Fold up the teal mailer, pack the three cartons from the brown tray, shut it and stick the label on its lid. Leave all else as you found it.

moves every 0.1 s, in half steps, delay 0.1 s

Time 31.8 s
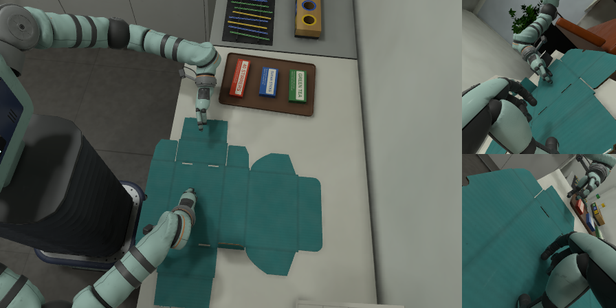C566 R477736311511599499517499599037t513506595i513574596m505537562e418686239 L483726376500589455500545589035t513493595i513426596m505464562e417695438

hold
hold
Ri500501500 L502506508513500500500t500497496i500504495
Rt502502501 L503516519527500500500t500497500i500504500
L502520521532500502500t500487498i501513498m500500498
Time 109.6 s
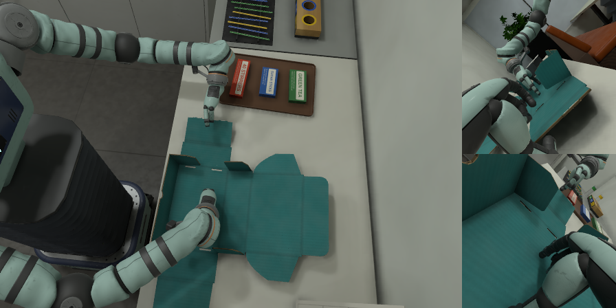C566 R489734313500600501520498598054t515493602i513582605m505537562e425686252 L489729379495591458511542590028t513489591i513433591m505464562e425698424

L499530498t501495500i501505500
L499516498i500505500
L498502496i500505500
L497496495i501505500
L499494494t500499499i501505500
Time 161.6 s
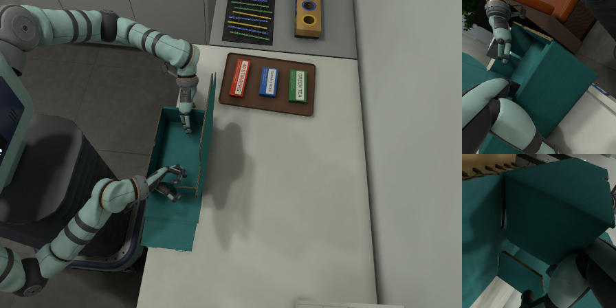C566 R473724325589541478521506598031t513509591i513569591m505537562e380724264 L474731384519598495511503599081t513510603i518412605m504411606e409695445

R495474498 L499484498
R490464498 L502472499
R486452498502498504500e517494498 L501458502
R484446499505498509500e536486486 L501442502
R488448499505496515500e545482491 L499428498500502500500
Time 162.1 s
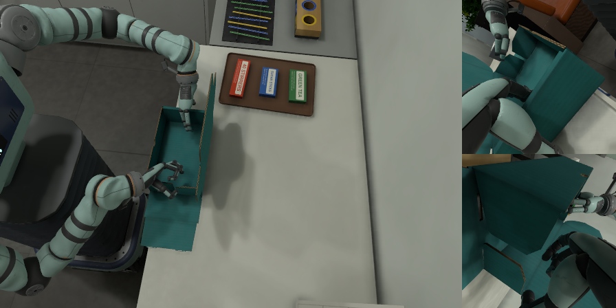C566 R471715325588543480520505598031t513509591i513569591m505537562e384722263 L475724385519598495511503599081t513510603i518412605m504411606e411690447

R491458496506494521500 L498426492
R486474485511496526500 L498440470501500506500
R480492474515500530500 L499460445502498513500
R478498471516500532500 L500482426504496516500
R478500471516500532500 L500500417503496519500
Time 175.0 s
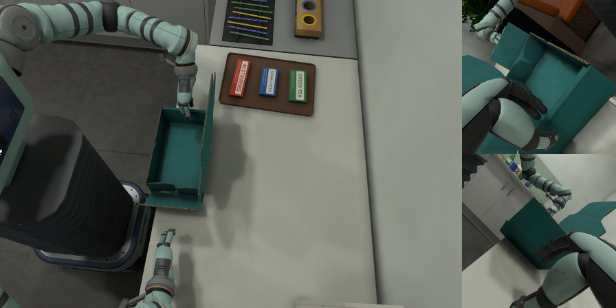C566 R465720282504591542508458591060t513503605i518575606m503576606e394703232 L475719384519598496509503600024t513480604i518443605m504443605e412689448

R495494512t500505500i500498500m500498500 L497530499i500505500m500505500
R497494511502500499500t500502500i500500499m500498500 L497530499t500496500i500505500m500505500
R497496513504500500500t500504500m500495500 L498530501t500496500i500505500m500505500
R496496513t500503500i500497500m500495500 L498530501t500496500i500505500m500505500
R497494511t500503500m500499500 L497530499t500496500i500505500m500505500
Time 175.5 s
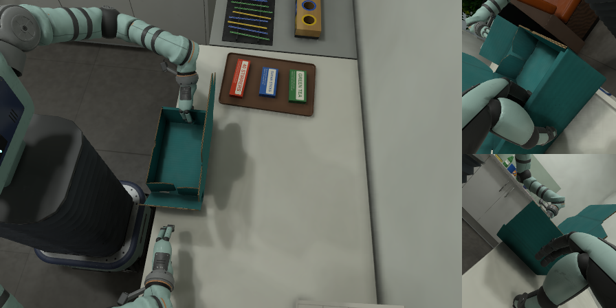C566 R465719285504590544508456589052t513507605i518574605m503571606e394704233 L475729384519598496509503600011t513474604i518450606m504450606e410694446

R497494511502500499500t500509499i500493500m500497499 L497522499t500496500i500506500m500506500
R495494512t500499500i500499500m500499500 Lt500496500i500504500m500501500e499512489
R495494512502500499500t500506500i500496500m500496500 L498500501t500495498i500504498m500502498
R497494511504500500500t500497500i500501500m500501500 Lt501489496i499507497m500503498
R497496513m500501500 Lt502484494i499510495m500505497
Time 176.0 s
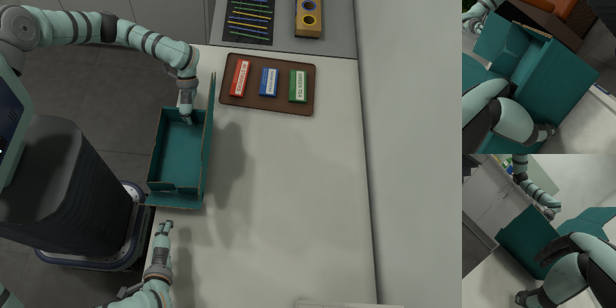C566 R464718288504589546508454588043t513513605i517568605m504568605e394705234 L475732384519598496509502600006t513472604i518454605m503453605e409696444

R496496513
R496494509502500499500 Li500511496m500506498
hold
hold
hold
R499500516509500500500
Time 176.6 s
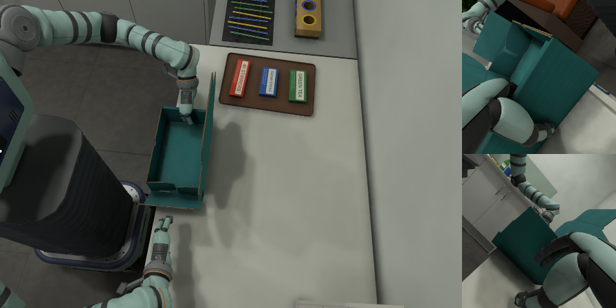C566 R464718290504588547508453588048t513509604i518570605m504570605e394705235 L475732384519598496509503600005t513471604i519455606m503454605e409696444

R501502533517500498500
R501502538521500498500
R500504536523500497500
R502504535528502497500
R505506536530502498500
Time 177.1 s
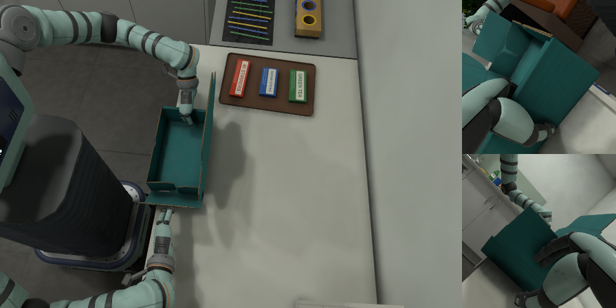C566 R465719299506578562507438578048t513509604i518570605m504570605e393712244 L475732384519598496509503600005t513471604i519455606m503454605e409696444

R506504538529500496500
R507502539528500497500
R507498541520500499500
R507494544513500498500e511510544
R508494546
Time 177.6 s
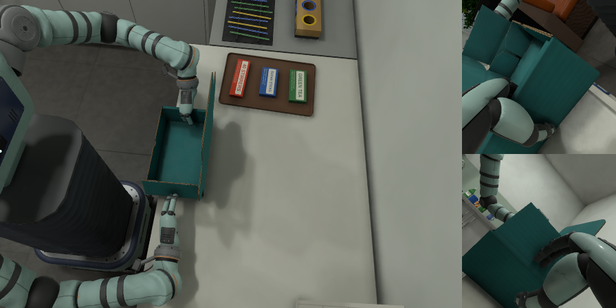C566 R467719311507561579506420560048t513509604i518570605m504570605e394716256 L475732384519598496509503600004t513471604i519455606m503454605e409696444

R508494546
R507492544497500499500
R503490541496500500500
R499492525496502500500
hold
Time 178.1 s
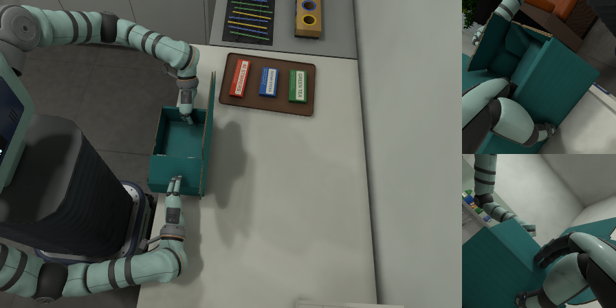C566 R469718323507561579505421561047t513509604i518570605m504569605e396716262 L475732384519598496509503600004t513472604i519455605m503454605e409696444

hold
hold
R500498509487498502500
R503498519477496503500
R504498516470498502500m500501501
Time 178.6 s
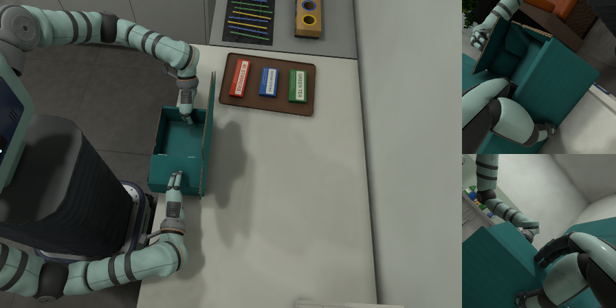C566 R469718325506568573506426568048t513509604i518570605m504570605e399715261 L475732384519598496509503600004t513472604i519455605m503454605e409696444

R501500511465500502500
R498500510465500502500
R497500508465500502500
R498502505465500502500m500499500
R498502505466500504500
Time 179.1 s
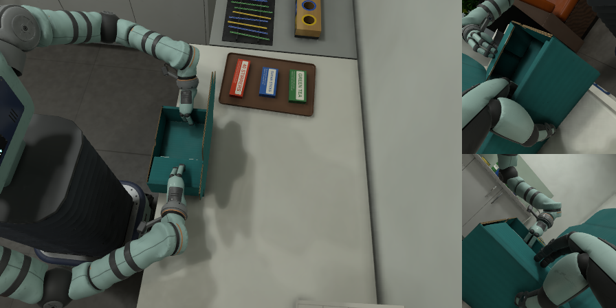C566 R470719327504588547507453588048t513509604i518570605m504571606e405709256 L475732384519598496509503600004t513472604i519455605m503454605e409696444

R497502504466500504500
R499506503465500502500m500499500
R500508504465500502500m500498500
R499508507465500502500
R499510507465500502500
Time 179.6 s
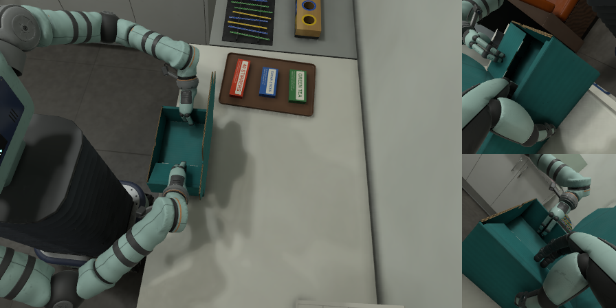C566 R470722327501599515508485598048t513509604i518570605m503570605e414701255 L475732384519598496509503600004t513472604i519455605m503454605e409696444

R499512507468500503500e529476521
R499506503480500501500 Lt501484494i498511495m501504498
hold
hold
R496502497500500491500t500503500i500497500m500499500
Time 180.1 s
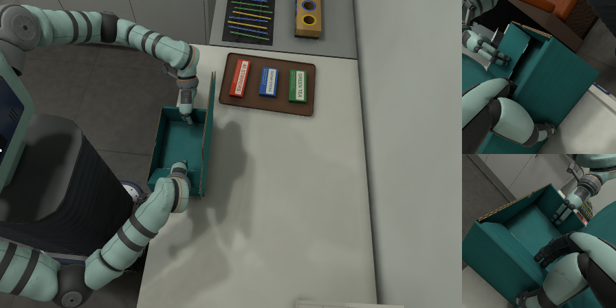C566 R470724328500600500508500600048t513509604i518570605m503570605e418698258 L475732384519598496509503600004t513472604i518455605m504454605e409696444

R495506498500500482500t500505500i500495500
R494508496501500479500t500505500i501500500
R495508494503500479500t500505500i500501500
R496508493504498478500t500506500i500495500m500498500
R495508491504498478500
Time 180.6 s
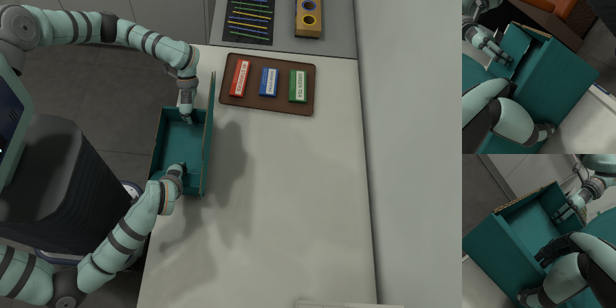C566 R470726327519598501508497600042t513515604i518569605m503569605e412703255 L475732384519598496509503600004t513471604i518455605m504454605e409696444

R495508491506498477500i500492499m500497499
R495510491506498477500t501504499i500493499m500496499
R495506489506498477500t501504499i500493499
R495502489509496478500t500505499i500495500m500497500
R495502491511494478500i500495500m500498500
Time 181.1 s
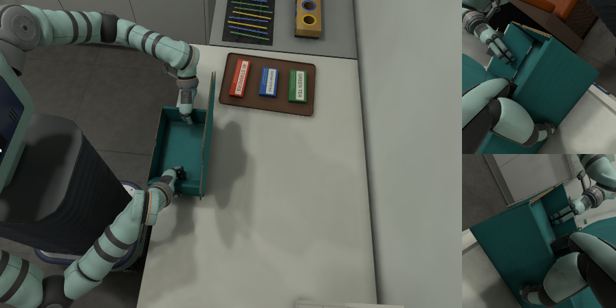C566 R469728325540591508504490599032t513520604i518564605m504564604e402710252 L475732384519598496509503600004t513471604i518455605m504454605e409696444

R495502491512494480500t500505499i500494499m500498500
R497500490512494489500t500505499i499493499m500497500
R497500490513492495500t501506499i499492499m500497500
R498500492t500506499i500491499m500497500
Rt500507499i500491499m500497500
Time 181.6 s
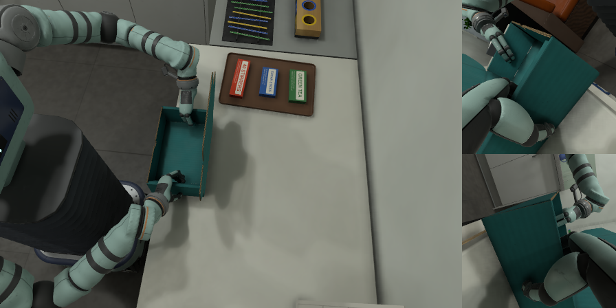C566 R469729324547586520497479598022t513526603i517561605m504560605e396713250 L475732384519598496509503600004t513471604i518454605m504454605e409696444

R499494498t500507498i500490498m500496499
Rt501508498i500489498m500496499
R497494499t501510497i500488497m500495499
R497492499t501511497i499488497
R497492499t501513496i499488497m500496499
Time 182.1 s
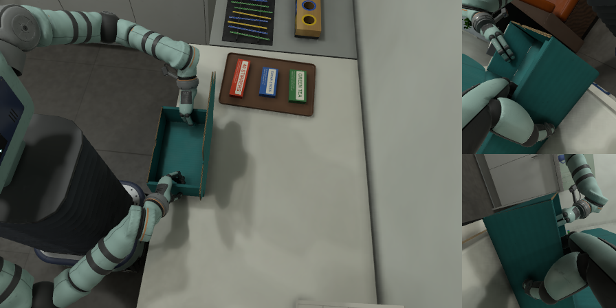C566 R469728324547586520497479598019t513527603i518559605m504557604e396713250 L475732384519598496509503600004t513471604i518454605m504454605e409696444

Rt501514496i499487497m500496499
Rt501515495i500486496m500495498
Rt501516495i500485496m500494499
Rt502517494i499484495m500493498
Rt502519493i499483495
hold
Rt502521492i499482495m500493498
R498496496
Rt502523490i499481493m501492497e497504504
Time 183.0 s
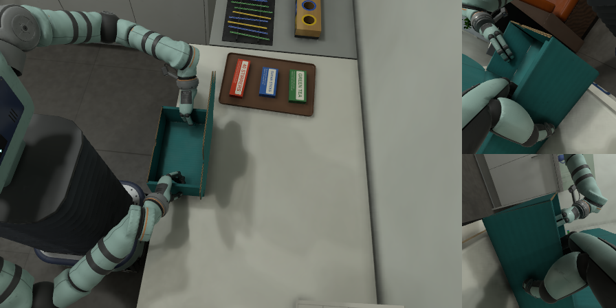C566 R469728324547586520497479598017t513527603i517558606m503557605e396712249 L475732384519598496509503600004t513471604i518454605m504454605e409696444

hold
Rt503524489i500479492m501491496
hold
Rt503525488i499478492
hold
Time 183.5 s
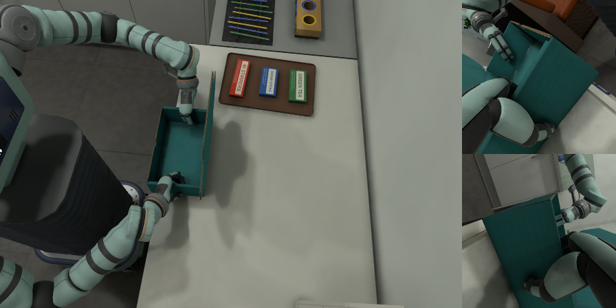C566 R469728324547586520497479598017t513528603i517558605m504557605e396713250 L475732384519598496509503600004t513471604i518454605m504454605e409696444

Rt503527487i499477491m500490496
hold
R497496499t504528486i501476490m500489496
Rt504529485i500475490
hold
Rt503531483i498475489m500489495
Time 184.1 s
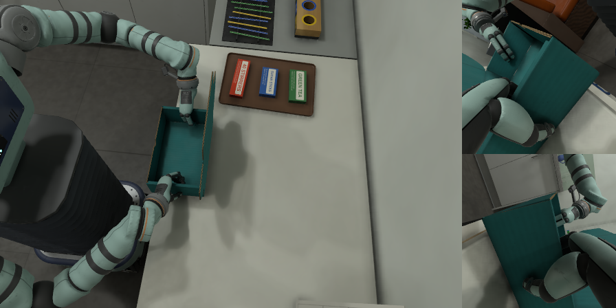C566 R469728324547586520497479598015t513528603i516557605m504556605e396713250 L475732384519598496509503600004t513471604i518454605m504454605e409696444

Lt502485495
Rt505533482i502475489m501488496
Rt505533482
Rt505531481
hold
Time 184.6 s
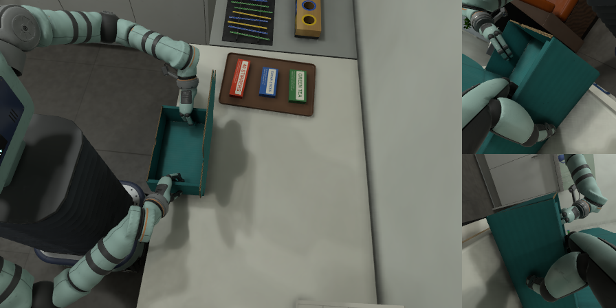C566 R469728323548586519497480598004t513533602i518548603m504549603e396713250 L475732384519598496509503600005t513472604i518455605m504455605e409696444

hold
R496508502t503526485i498484493m500494497
R496518502t502521489i498488495m500496498
R498516501t502518492i498490496m500497499
R498520501t502515494i498492497m500498500
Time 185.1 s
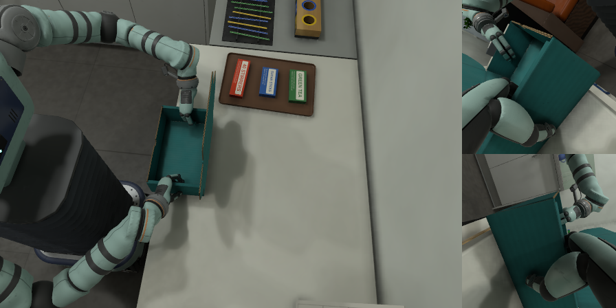C566 R469729323548586520497479598004t512533602i518549604m504550603e395713250 L474732384519598496509502600005t513472604i518455605m504455605e409696444

R498522501t503514495i499491497
R501524502t504512495i499492497
R501526502t504511496m500498499
R500524500i500493498
R502524499t504511497
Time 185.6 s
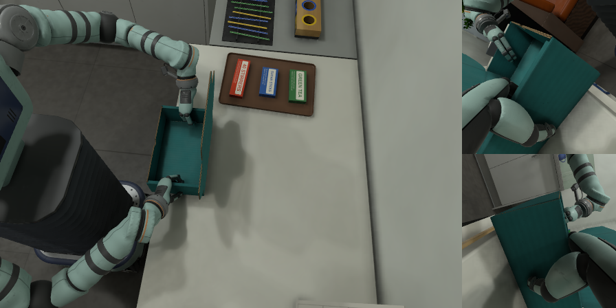C566 R469731323547586520498479598005t510532602i517549604m504550604e395714250 L474732384519598496509502600005t513472604i518455605m504455605e409696444

Rt505510497i500494498
hold
R502522499501498497500m500499500
hold
hold
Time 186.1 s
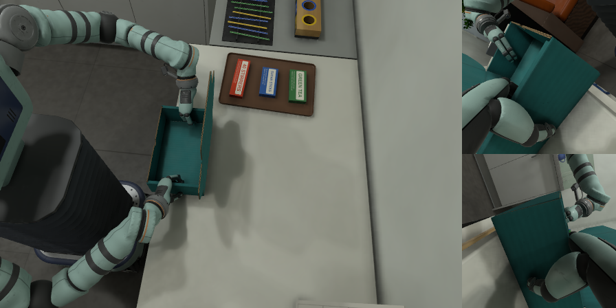C566 R469731323546586520498478598005t510532602i517549604m504550604e395714250 L474732384519598496509502600005t513472604i518455605m504455605e409696444

R502514499497498499500
R503508501495500503500
R504504500492502511500
R505504502489504519500
R504504503487504522500
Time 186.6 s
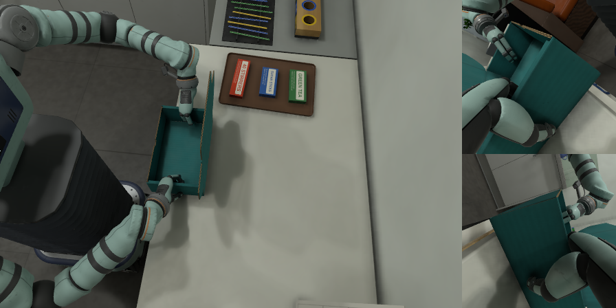C566 R469731323540590515501483599005t510532602i517549604m504551604e400711250 L474732384519598496509502600005t514472604i518456605m504455605e409696444

R502504504485504523500t503509497
R502504504483506524500
R503502501485506523500
R501496502492502515500 L499490503
R500490500 L501486506
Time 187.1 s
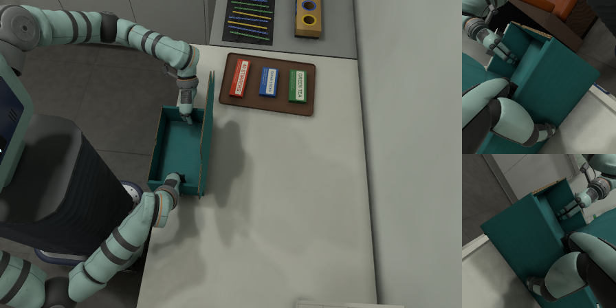C566 R469731324521598501508497600005t511532602i517549604m504550604e409704252 L475732384519598496509502600005t513472604i518455605m504455605e409696445

R508492494t502511497i500493498m500498499e505498506 L509488500t502483494i499510496m500503499
R519494488500502500500t501510497i500492498m500497499 L521492492
R529496485i500491497 L529496487
R534498483i500490497m500496499 L535498485i499512494m500505497
R536498482t501510496m500495498 L538498483
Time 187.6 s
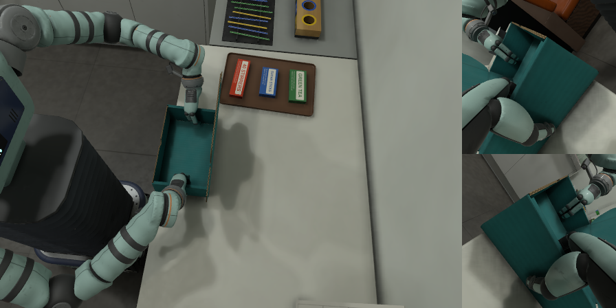C566 R475730321519598501509497600005t511533603i517550605m504551604e412702253 L480730383519598496509503600005t514471604i518454606m503453606e415695441

R537496481 L540496482
R537498481499502498500 L538496483500502500500
R534498483 L535496485
R529504485 L531502486
R523508488 L524508490501500497500
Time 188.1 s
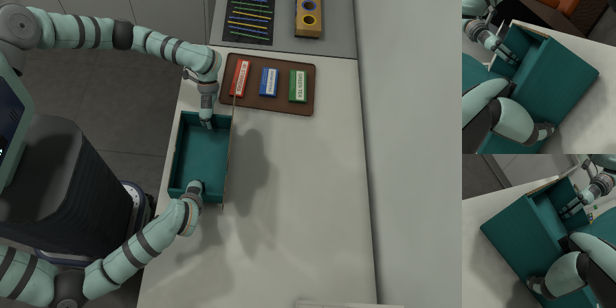C566 R485730317519598501509497600005t511533603i518550605m504551604e417699256 L491730378518598495510503599004t514471604i519454605m503453605e424693433

R512506492 L512506494
hold
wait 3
L499498498
L501498497
hold
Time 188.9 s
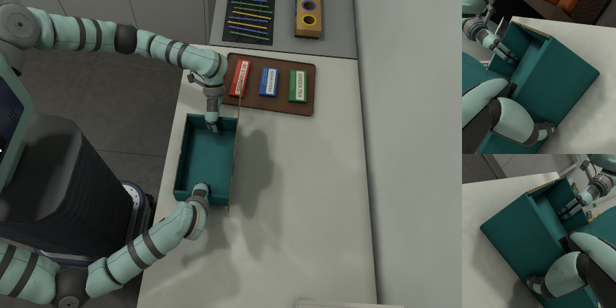C566 R488731316520598501509497600005t511533603i518550605m504550604e418698256 L494732377519598495510503599004t514471604i519454605m503454605e425693431

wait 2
Rt500505498i500495498m500498499 Lt501492498i499506498m500503499
Rt501500500i500499500m500499500 Lt500499500i500501500m500501500
Rt500499500i500501500m500501500 Lt500501500i500499500m500499500
Rt500498500i500502500m500502500 Lt500501500i500498500m500498500
Rt500498500i500502500m500502500 Lt500502500i500498500m500497500
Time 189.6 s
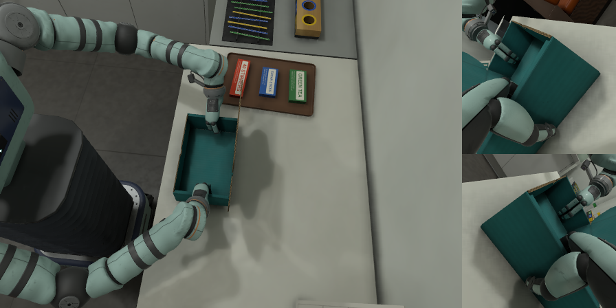C566 R488732316520598501509497600008t511531603i518552605m504552604e418698256 L494732377519598495510503599008t514473605i519453605m503452605e425693431

Rt500497500i500502500m500503500 Lt500502500i500497500m500497500
Rt501490501i500509500m500509500 Lt500508500i500490500m500490500
Rt501487501i500510500m500511500 Lt500512500i499486500m500486500
Rt501488501i500509500m500508501 Lt499510500
Li499493500
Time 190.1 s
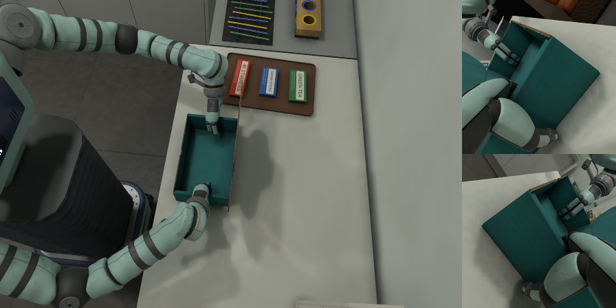C566 R488732316520598501509498600030t512519604i518562605m504563605e417698256 L494732377519598495510503599031t513483605i518439606m503439605e425693431

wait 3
Rt501499500
hold
hold
R499492498 L497492499
R498482501 L498482501
R498470501501500502500 L499470503
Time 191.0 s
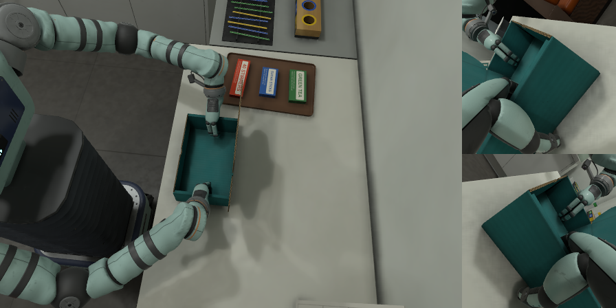C566 R488731316519598501509498600036t513515604i518564605m504563605e418698256 L494731377519598495510503599036t513485605i518437605m503437605e425693431

R498460501 L497460504499500503500
R501446497507500505500 L501446506493502508500
R504432491516500514500 L506430508488502515500
R503436480517498516500 L508434516487502518500
R502452468513498512500 L506452526489502514500
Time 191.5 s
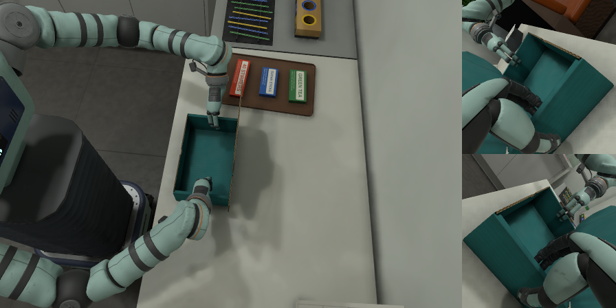C566 R489717315512599508510491599036t513515604i518564605m504563605e422691253 L495717379511599489511510599036t513485605i518437605m503437605e430685433

R497470472507498505500 L504470525495500507500
R497486486504500503500 L500486513499500503500
hold
hold
hold
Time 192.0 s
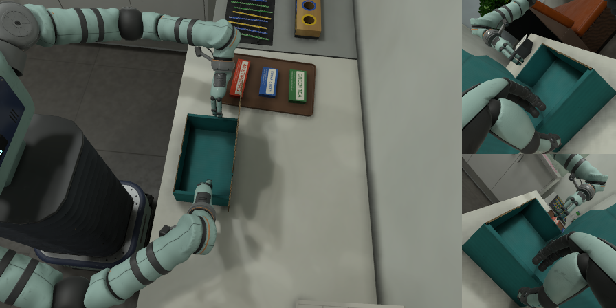C566 R489712311508599513509486599036t513515604i518564605m504563605e422689251 L496712383505599486511514598036t513485605i518437605m503437605e431682434

hold
hold
L495496498
hold
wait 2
R497506499 L502504499
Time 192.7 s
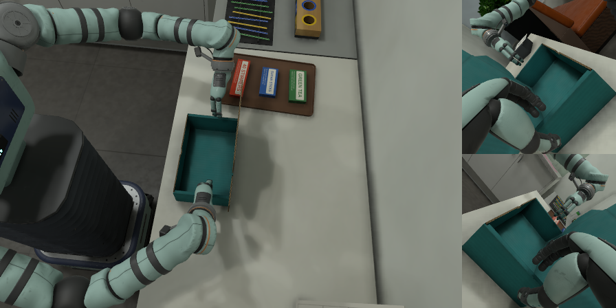C566 R489712311508599513509486599036t513515604i518564605m504563605e422689251 L496712383505599486511514598036t513485605i518437605m503437605e431682434

R500514500500502500500 L504512498500502500500
R500514500 L502514499
R497512499 L499512498
R497510499 L497512499
R497512499 L496512500
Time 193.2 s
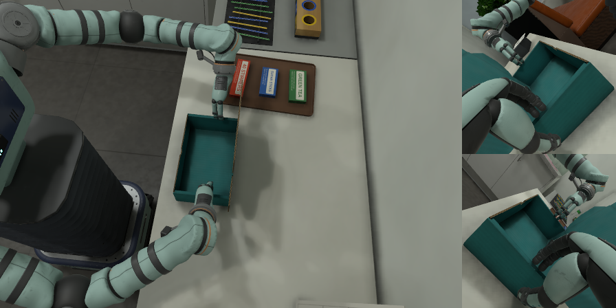C566 R489716311508599513510486598036t513515604i518564605m504563605e421691252 L497716383505599485512514598036t513485605i518437605m503437605e431683432

R497518499 L497518499i500499500
R498522496m500501501 L498522501m501499501
Rm500501502 L501524502
R501520497 L501522502
Ri500499501m500500503 Lm501500503
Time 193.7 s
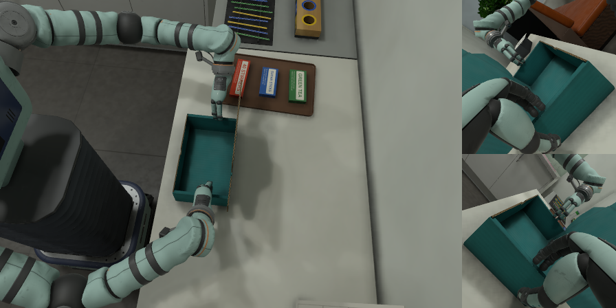C566 R488717311509598515510484598036t513515604i518564605m503564603e421692252 L497716383506598483512516598037t513486605i518436605m503436603e431684431

hold
Rm500500504
hold
R504516498t500496501i500503500m501505504 L501516502t500503500i500496501m502496504
R504494498t500491501i500510500m501512504 L500492500t500508500i500490500m502489503
R500470496t500486500i500517499m501520502e507488496 L497468499505498502500t500514500i501482500m502481503
R491446487498508501500 L485454488504484503500t500517500i500481499m501477500
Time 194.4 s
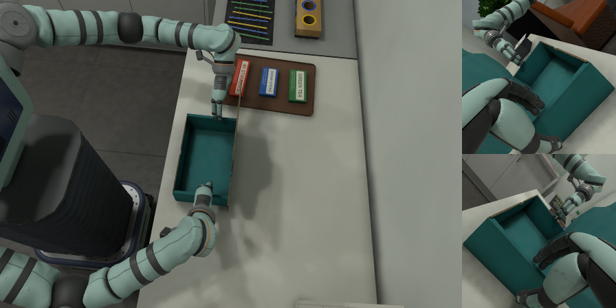C566 R489714311508599514510485598053t513508605i518573606m504574608e422691252 L497714383505599485511514598053t512492605i518427606m505426607e431683433

R477436472499516498500i500506499m500506498 L464456478504472503500t500517499i500485499m499483498
R463450454502524499500t500497500m499498498 L451468471501466502500m499492498
R457470439503530501500i500498500 L453482470501464502500m499498499
R462482434504534503500 L460490469500464504500e473512518
R465486435504534503500 L464492469501464506500e478510514
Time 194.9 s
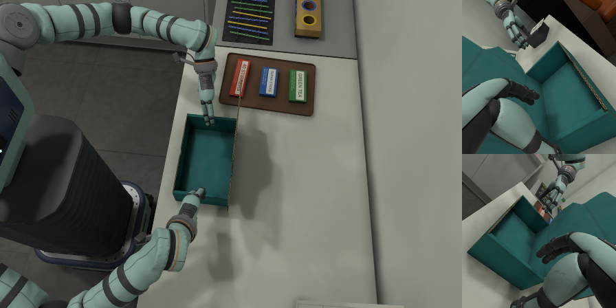C566 R481703298512598513534484593065t513500604i518578605m503578605e412691236 L486707376507599489479512597081t512509604i518412605m504411605e422684442

R463484436503534501500 L462492470500464504500
R460484435503534501500 L459490472500464504500
R460482435505534502500e442502456 L459488472500464504500
R461482437505534502500e442502460 L459490472502464504500
R461484437503534501500e442494460 L460492471502464504500
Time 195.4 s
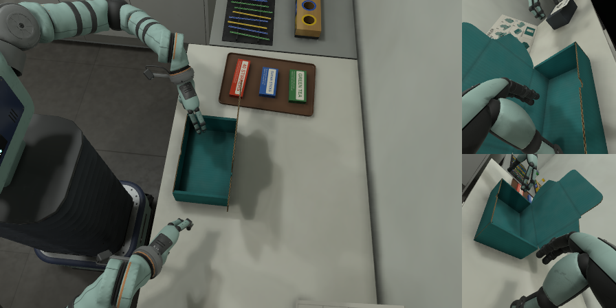C566 R470699280516598512563481575065t513500605i518578605m503578605e394691221 L476705368507600493446509583081t512509604i518412605m504411605e419684446

R461484437501534502500e440488461 L460490471500464504500
R462482439503534501500e440486466 L460488471500462504500
R462482439503534501500e439486468 L460490471502462504500
R461482437503534501500e439484473 L460490471503464505500
R461482437503534501500e436484476 L460490471501464506500
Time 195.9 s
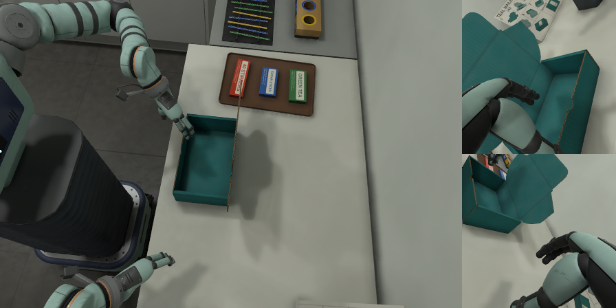C566 R460694262519598509584479550065t513500605i518578605m503578605e376687211 L465703360505600497419506559081t512509604i518412605m504411605e423683442

R464484442503530501500e444484482 L460490471500464504500
R469486453501526502500e455486487 L459490472502462504500
R484492472501516502500 L460490471503462505500
L460490471501464506500
L461490473500464504500
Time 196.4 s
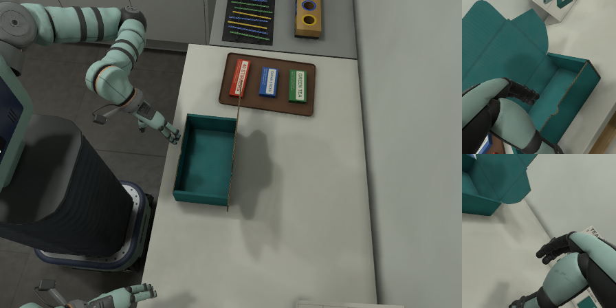C566 R454692251520598507592479532065t513500605i518578605m503578605e365685209 L454701351501600499404502527081t512509604i518412605m504411605e435679430

R498498501 L465488475502466504500
L479492486502480504500
R496496502 L492496497501492502500
L496496502500498500500
hold
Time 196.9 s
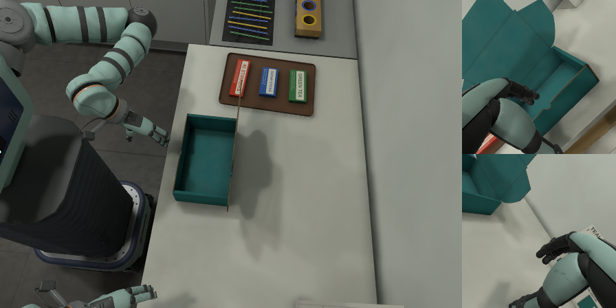C566 R453692251520598507592479532065t513500605i518578605m503578605e365685208 L449700348500600500401500511081t512509604i518412605m504411605e442670422

hold
hold
R499498503 L499498503
L498498505
hold
hold
